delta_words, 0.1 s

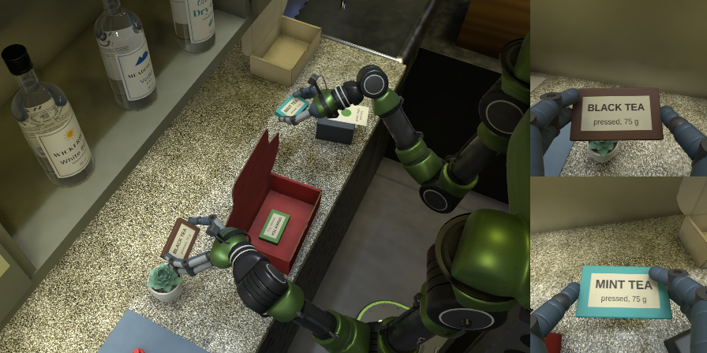R 73 1095 1009, -70 58 42, 51 0 86, 80, tips 0 -48 145, 12 40 147, -12 58 146. L -175 1027 560, -87 35 34, 36 0 93, 87, tips 0 52 146, 12 -49 147, -12 -55 146. Base. Camera 1287, 0 82 58, 100 0 0

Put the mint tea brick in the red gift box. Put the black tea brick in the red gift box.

R right 6 up 4 near 3 tipleft 1 close 14t500510500i500500500m500483501 L right 6 up 4 near 3 tipaway 0 close 15t500489500i500508500m500513501 B453492513
